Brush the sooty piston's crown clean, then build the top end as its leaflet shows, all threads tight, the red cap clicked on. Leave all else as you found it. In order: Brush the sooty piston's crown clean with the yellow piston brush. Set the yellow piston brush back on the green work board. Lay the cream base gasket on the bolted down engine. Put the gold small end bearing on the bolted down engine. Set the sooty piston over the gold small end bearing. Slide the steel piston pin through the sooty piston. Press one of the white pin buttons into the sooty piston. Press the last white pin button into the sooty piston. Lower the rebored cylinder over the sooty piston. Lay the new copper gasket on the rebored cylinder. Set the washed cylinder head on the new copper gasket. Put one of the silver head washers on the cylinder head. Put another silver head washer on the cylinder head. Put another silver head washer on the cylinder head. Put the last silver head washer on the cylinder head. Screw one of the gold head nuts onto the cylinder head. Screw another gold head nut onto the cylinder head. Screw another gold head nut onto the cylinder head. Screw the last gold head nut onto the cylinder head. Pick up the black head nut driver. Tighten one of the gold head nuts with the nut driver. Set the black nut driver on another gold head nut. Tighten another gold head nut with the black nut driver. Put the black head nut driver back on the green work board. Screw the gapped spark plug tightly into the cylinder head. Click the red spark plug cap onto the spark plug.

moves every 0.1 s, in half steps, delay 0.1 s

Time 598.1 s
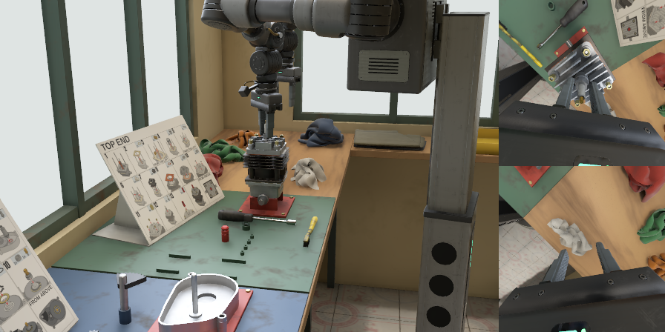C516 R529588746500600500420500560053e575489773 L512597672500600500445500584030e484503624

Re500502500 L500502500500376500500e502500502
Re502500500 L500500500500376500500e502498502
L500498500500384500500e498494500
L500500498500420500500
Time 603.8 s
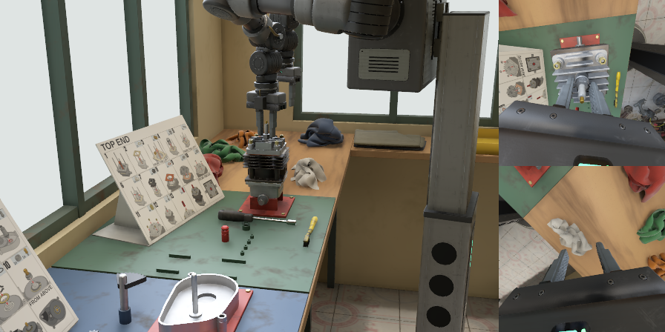C516 R529588746500600500420500560053e575489773 L512598672500600500593500464030e486497626

L502500498500376500500
L500500500500376500500
L500500498500374500500
Re498500500 L498500500500376500500e498514498
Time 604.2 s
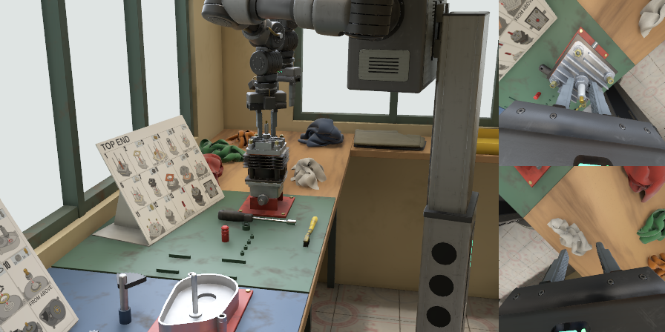C516 R529588746500600500420500560053e575489773 L512598672500600500594500533030e484502625

Re498502500 L500500498500376500500e502500502
L500500500500378500500
Re500502500 L502500500500376500500e502498502
L502500500500376500500e502498502
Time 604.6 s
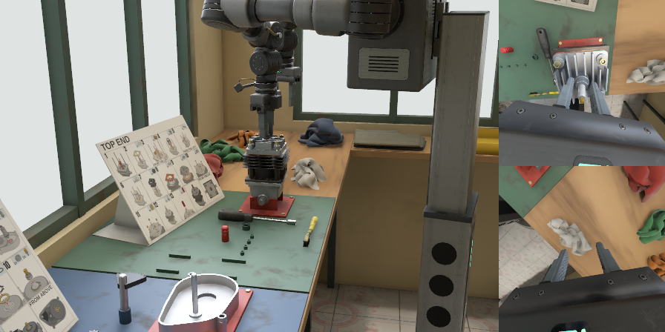C516 R529588746500600500420500560053e575489773 L512598672500600500542500591030e484503624

L500500500500376500500
L500500498500376500500e500498500
L500500500500376500500
L500498500500376500500e502494502
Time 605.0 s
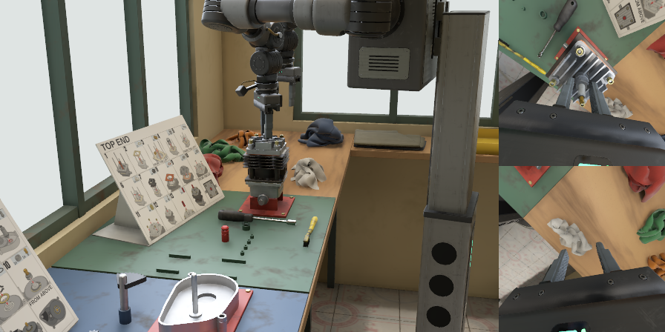C516 R529588746500600500420500560053e575489773 L512598672500600500454500589030e484504624

L500500500500376500500e502494502
L500500500500376500500
L502502498500376500500e502498502
L500498500500400498500
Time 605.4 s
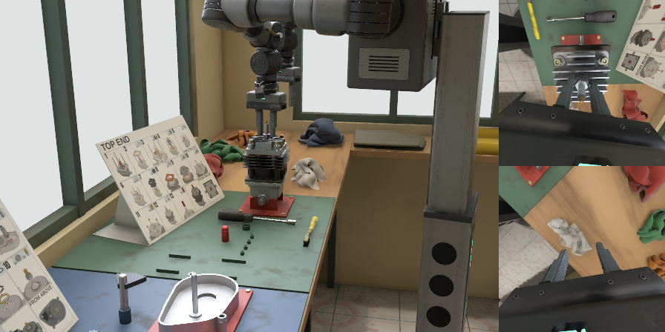C516 R529588746500600500420500560053e575489773 L512598672500600500407500538030e484504625

L498498500500442500500e502490502
hold
hold
L502500498500502500487
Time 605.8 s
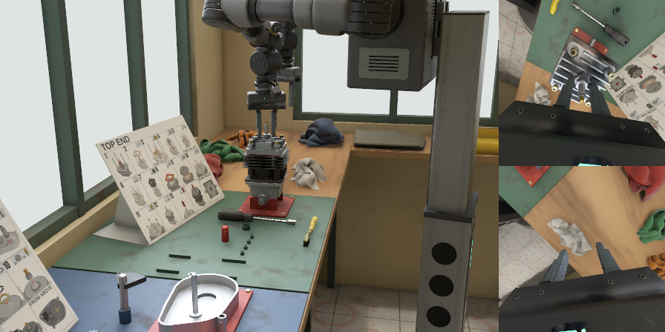C516 R529588746500600500420500560053e575488773 L512598672500600500400500493030e484503625

hold
hold
hold
L500500500
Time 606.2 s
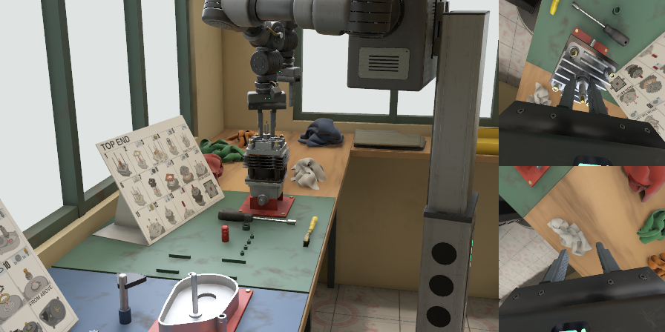C516 R529588746500600500420500560053e575489773 L512598672500600500400500494020e484503625

hold
L500500500500524500496
L500500500500568500500
L500500500500606500500e504476504
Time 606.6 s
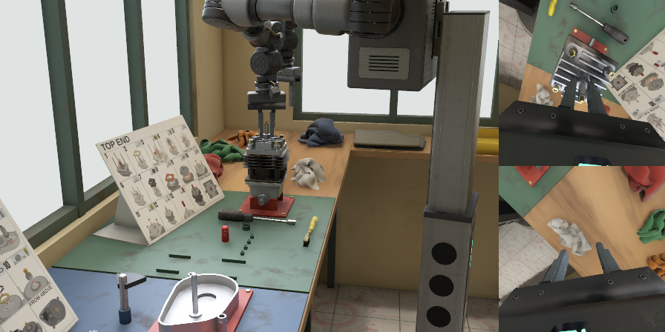C516 R529588746500600500420500560053e575488773 L512598672500600500400500503020e484503625

L500500500500624500500
L500500500500626500500
L500500500500626500500e513468512
L500500500500602500500
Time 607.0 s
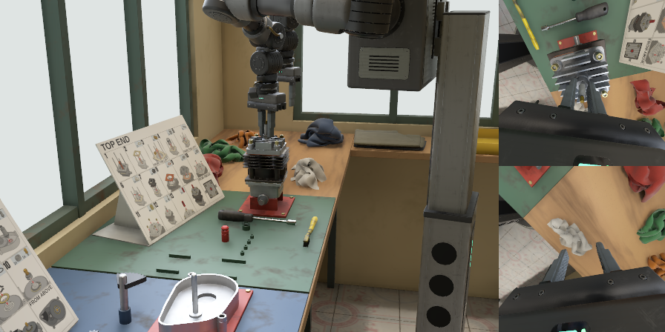C516 R529588746500600500420500560053e575489773 L512598672500600500439500579020e486497626

L500500500500558500500
L500500500500522500500
hold
hold
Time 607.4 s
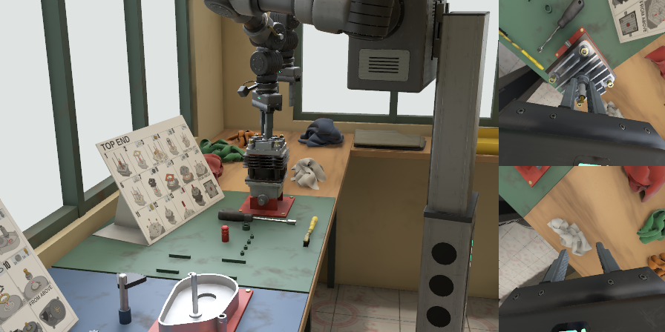C516 R529588746500600500420500560053e575489773 L512598672500600500461500592020e487495627

L500500500500544500500
L498500500500590500500
L498500500500622500500
L498500500500626502500e518468516
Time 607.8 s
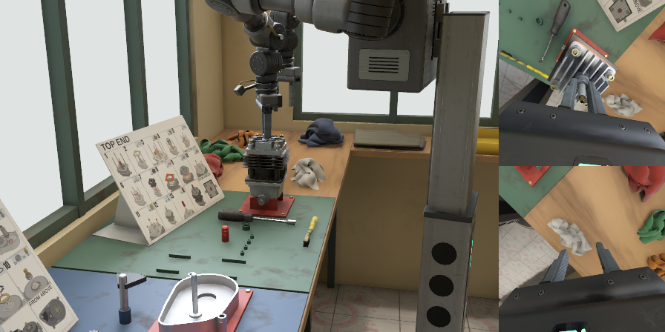C516 R529588746500600500420500560053e575489773 L512598672500600500506500600020e488493628

L498500502500626502500
L498500502500628502500e509486509
L500500502500628500500
L500500502500626500500e500502500
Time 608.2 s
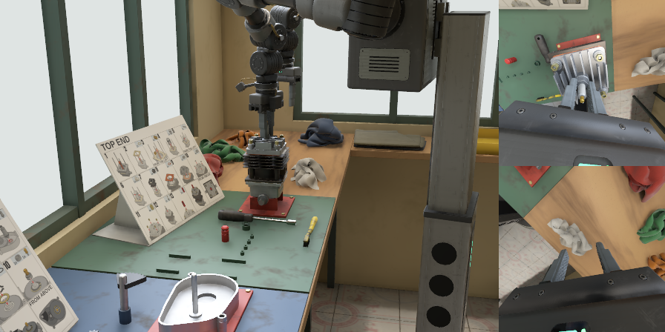C516 R529588746500600500420500560053e575489773 L512598672500600500570500571020e490489630

L500500502500626500500
L500500502500622500500e500502500
L500500502500596500500e496506498
L500500502500570500500
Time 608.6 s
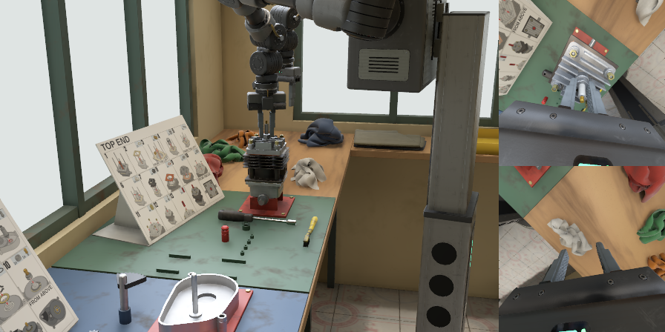C516 R529588746500600500420500560053e575489773 L512598672500600500600500499020e490488630

L500500502500552500500
L500500502500546500500
L500500502500544500500
L500500502500544500500e496506498
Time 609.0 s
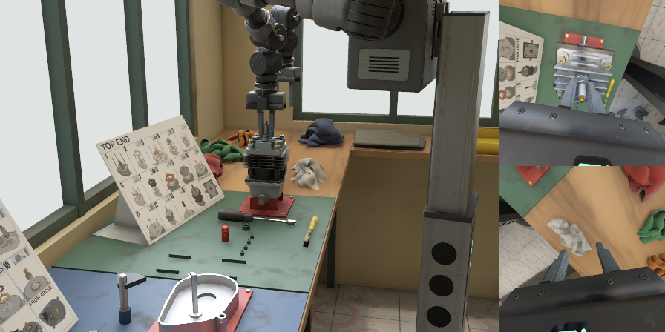C516 R529588746500600500420500560053e575489773 L512598672500600500592500462020e490488630

L500500502500546500500e493514495
L500500502500546500500
L500500502502546500500
L500500502502544500500
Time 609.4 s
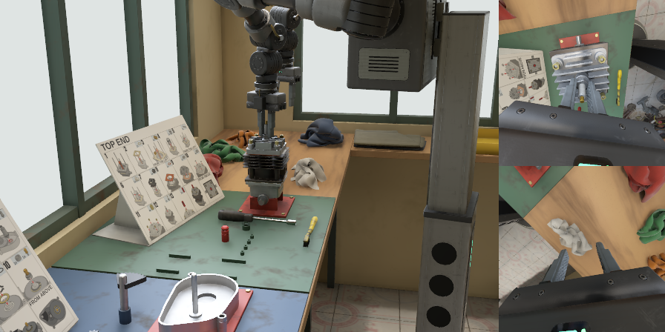C516 R529588746500600500420500560053e575489773 L512598672500600499580500440020e490489630

L500500502500536500500
L500500502500526500500
L500500502500518500500
L500500500500498500500
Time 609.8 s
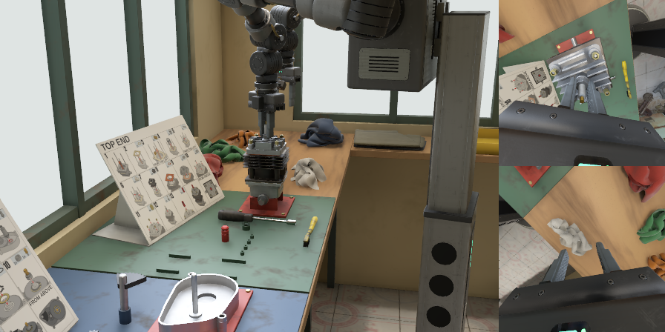C516 R529588746500600500420500560053e575489773 L512598672500600500565500424020e490488630

hold
L498500500500492500500
hold
hold
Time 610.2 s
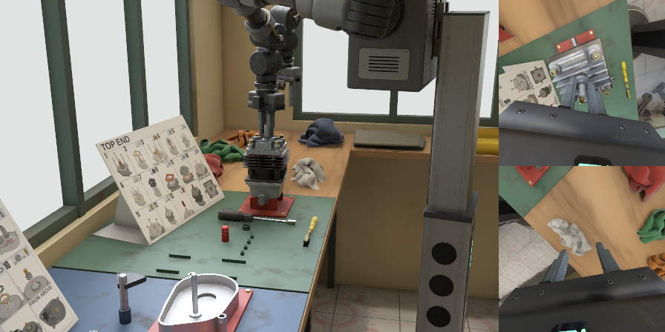C516 R529588746500600500420500560053e575489773 L512598672500600499567499426020e490488630

L500500500500508500500
L500500500500516500500
L500500500500522500500
L498500500500522500500e496506498
L498500500500516500500
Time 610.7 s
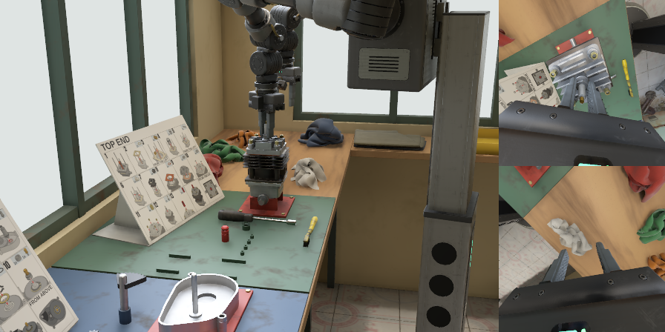C516 R529588746500600500420500560053e575489773 L512598672500600499562499422021e490488630

hold
hold
hold
L498500500500502500510
L498500500500502500509
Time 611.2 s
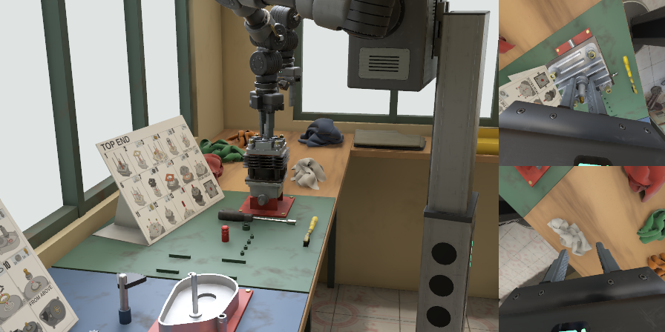C516 R529588746500600500420500560053e575489773 L512598672500600500557499418021e490489630

hold
hold
hold
hold
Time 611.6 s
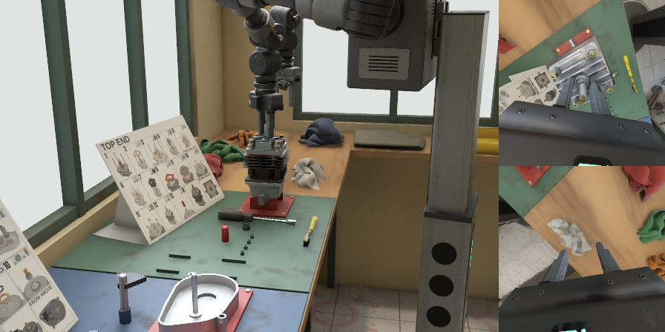C516 R529588746500600500420500560053e575489773 L512598672500600500557499418030e490489630

hold
L500490500
L500478500
L500454500
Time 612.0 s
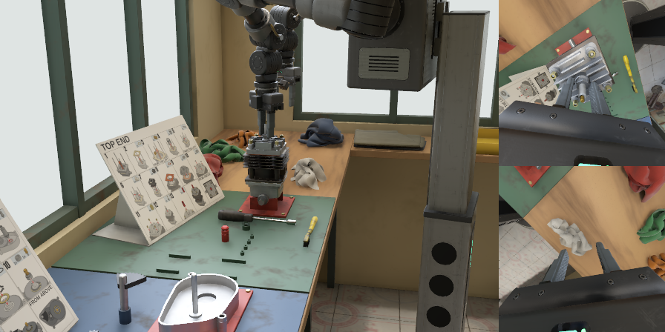C516 R529588746500600500420500560053e575489773 L512596672500600500556499417030e490488629

L500440496500500500503
L492446479500494502500
L481474457500486502500
L468512430500478500500
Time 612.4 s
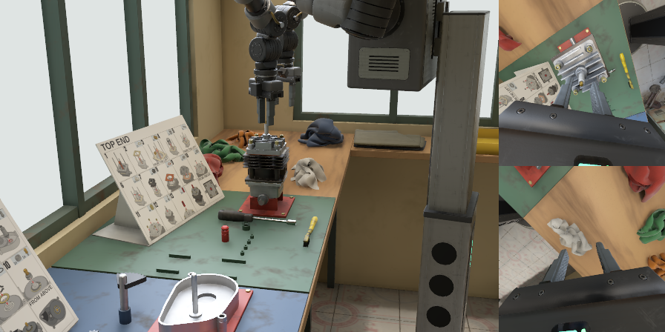C516 R529588746500600500420500560053e575489773 L511588669499600500559500420033e488481625

L456544412500472498500
L453568402500468498500
L453574402500468500500
L457576406500470500500e451572418
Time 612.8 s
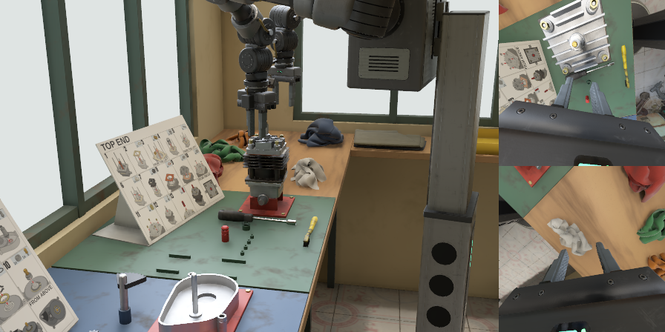C516 R529588746500600500420500560053e575489773 L503596654500600500572500431033e481486615

L458576409500470502500e453590406
L458580409500470500500e458600396
L457582406500470500500e468590394
L457584406500470500500e479590391
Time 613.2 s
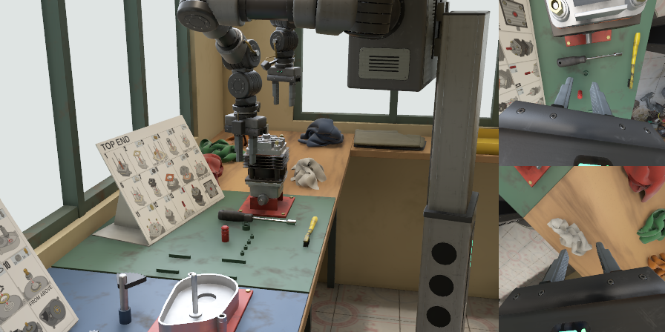C516 R529588746500600500420500560053e575488773 L495613635500600500585500448033e471505592

L456582408500470502500e488584394
L458580411500470502500
L458574413500472502500e504568396
L465568421500476500500e509560406
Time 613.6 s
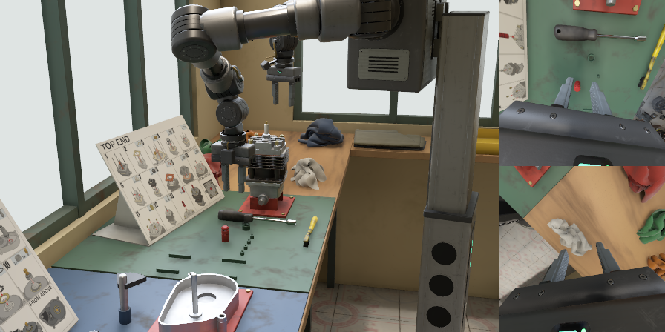C516 R529588746500600500420500560053e575489773 L487628618500600500594500465033e470520573

L471558434500480500500
L479540455502486502500
L487526472502490502500
L493512487
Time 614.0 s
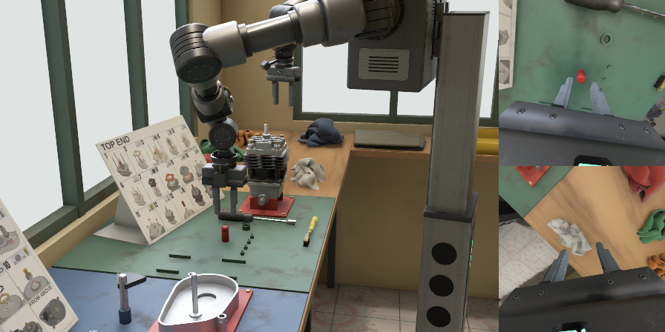C516 R529588746500600500420500560053e575489773 L482637608500600500597500475033e471527562

L498504496500498500500
hold
hold
hold
L500508500
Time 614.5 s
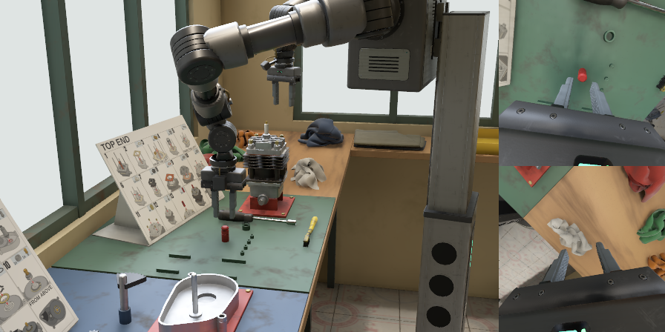C516 R529588746500600500420500560053e575489773 L482637607500600500597500476033e472527562

L500520498
L502534498
L502542498
L500544500
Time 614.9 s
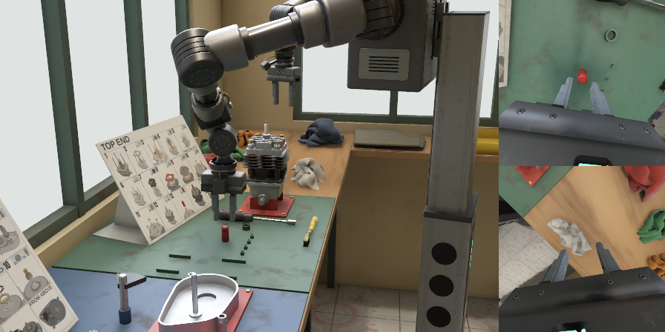C516 R529588746500600500420500560053e575489773 L482641607500600500597500476033e472531563

L500544498
L500538500
L502530500
L500516500500500500500
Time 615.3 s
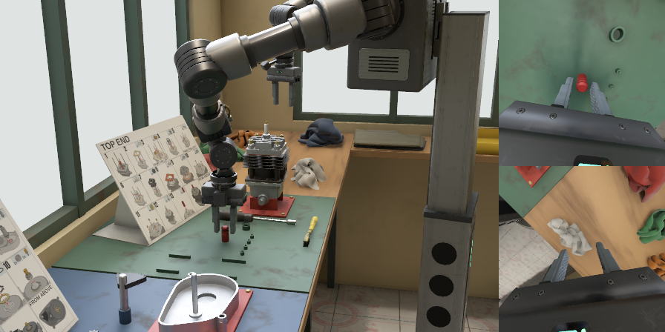C516 R529588746500600500420500560053e575489773 L482649607500600500597500476033e474536564

L500506500
hold
L500500500500500500484
hold
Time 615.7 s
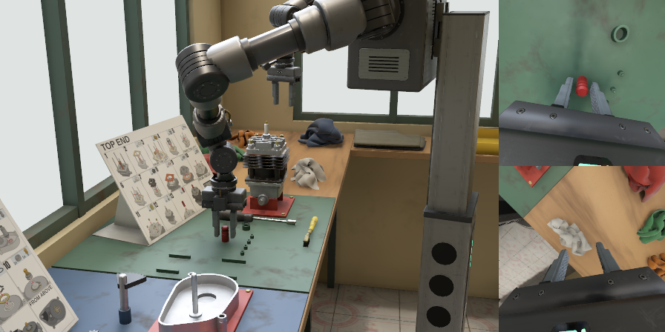C516 R529588746500600500420500560053e575489773 L482651607500600500597500476033e474537564

hold
hold
hold
hold
L500490500500500500496
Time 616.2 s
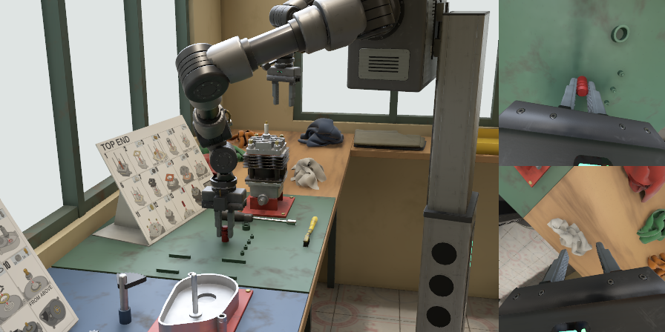C516 R529588746500600500420500560053e575489773 L482651607500600500597500476019e474537564

L502476504
L508458519500508500500
L518446536500516500500
L527430558500526500500
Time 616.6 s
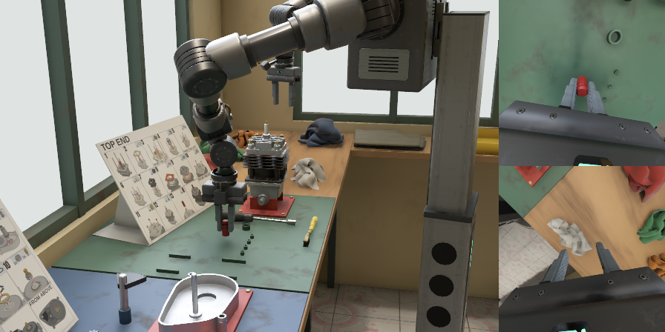C516 R529588746500600500420500560053e575489773 L483644610500600500596500472019e473533566

L534418572498532500500
L537410581498536500500e486438581
L537408583498538500500e492436588
L537408583500538498500e496432584
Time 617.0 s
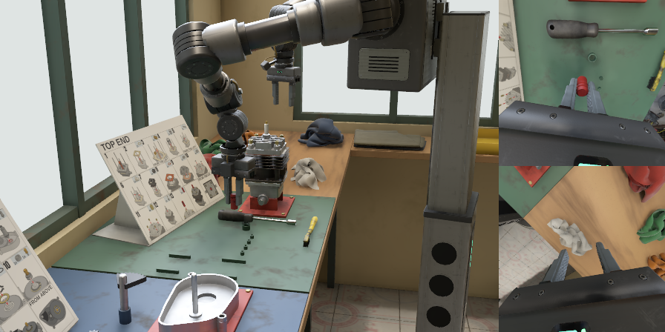C516 R529588746500600500420500560053e575489773 L489630622499600500589500454019e471526575

L539408583500540498500
L541408581500540498500
L539408581500538500500
L539408583500538500500
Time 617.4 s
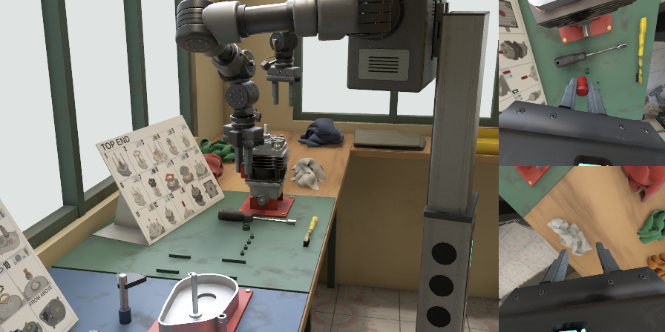C516 R529588746500600500420500560053e575489773 L496613637500600500574500433019e471513590

L539408583498538500500
L539408583498538500500
L539406583500538500500
L539408583500538500500
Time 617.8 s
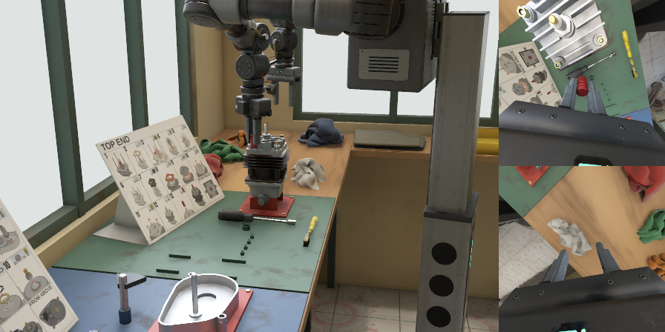C516 R529588746500600500420500560053e575489773 L503596653500600500556500417019e475500606

L537412579500536500500
L532422570500532500500
L527434558500526500500
L517454540500520500500
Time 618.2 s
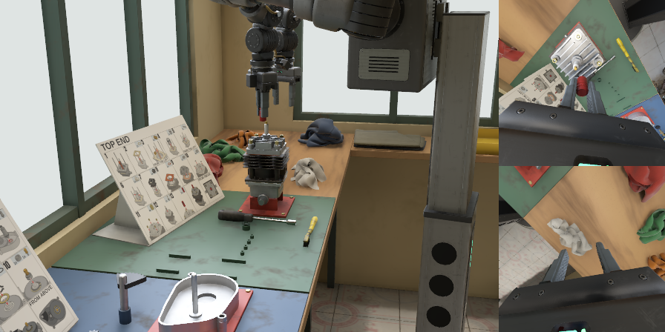C516 R529588746500600500420500560053e575489773 L510580667500600500536500407019e482487618

L511470525500512498500
hold
hold
hold
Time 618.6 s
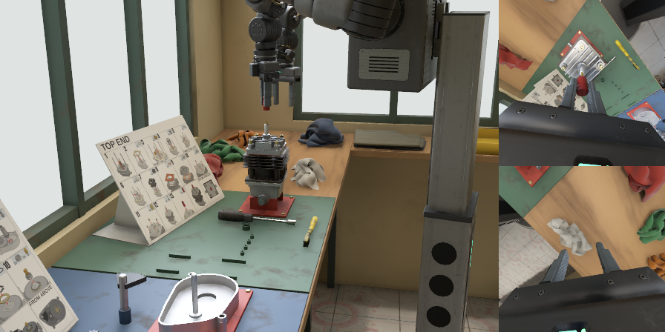C516 R529588746500600500420500560053e575489773 L512575672501600499529499404019e486482622

L500500500
hold
L500504500
L500512500
L500524498502500500500
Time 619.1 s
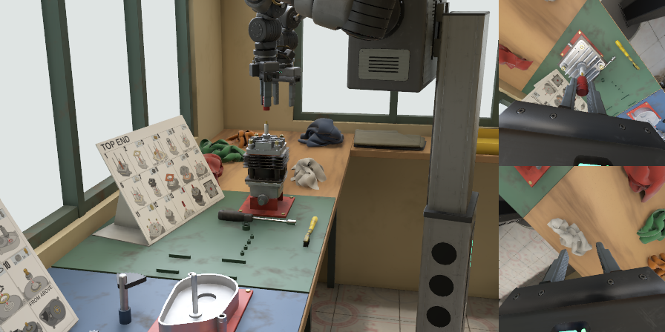C516 R529588746500600500420500560053e575489773 L512575672501600500529499404019e486482622

L500532498
L500534498e499516506
L502530500e501514508
L502522500
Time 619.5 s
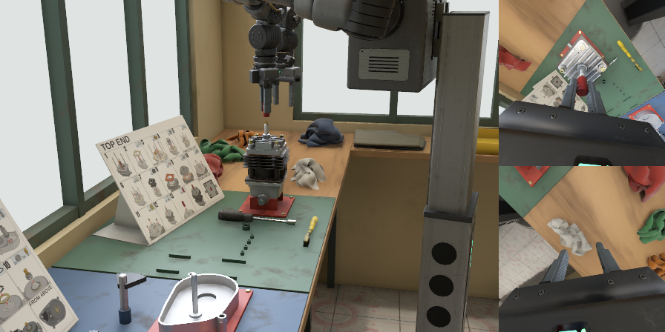C516 R529588746500600500420500560053e575489773 L512581672501600500529500404019e486486623

L502518500
L500512498
hold
hold
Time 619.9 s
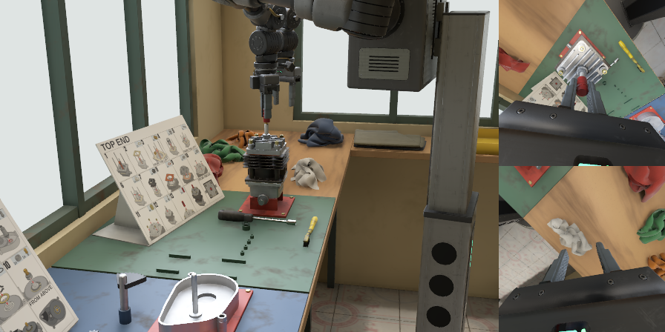C516 R529588746500600500420500560053e575489773 L512584672500600500529500404019e485488623

L500500500
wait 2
L500502500
L500504500
L500506500
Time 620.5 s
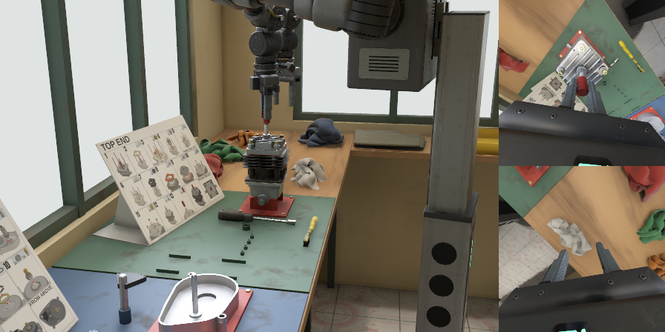C516 R529588746500600500420500560053e575489773 L512584672500600500529500404019e485488623

L500508500
L500510500
L500512500
L500500500
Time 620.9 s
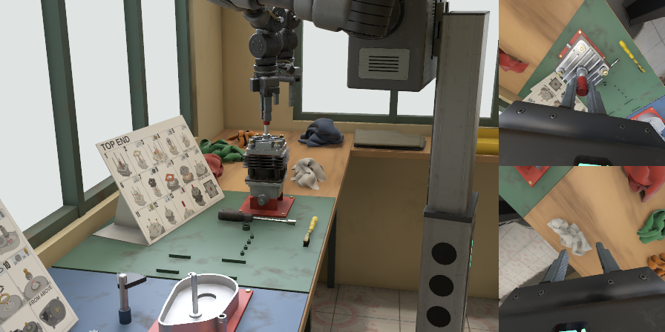C516 R529588746500600500420500560053e575489773 L512586672500600500529500404019e485489624

hold
hold
hold
hold
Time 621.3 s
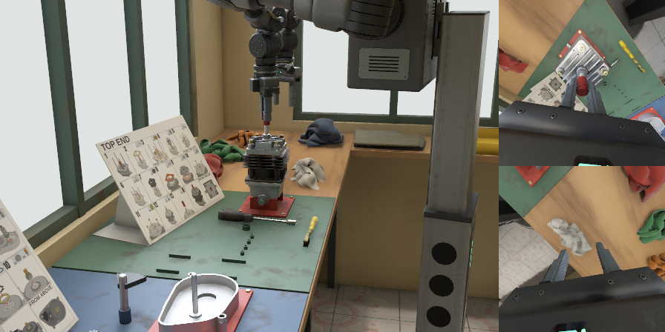C516 R529588746500600500420500560053e575489773 L512586672500600500529500404019e485489623

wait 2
L500502500
L500504500
L500506500
L500510500
L502514500
L500514500
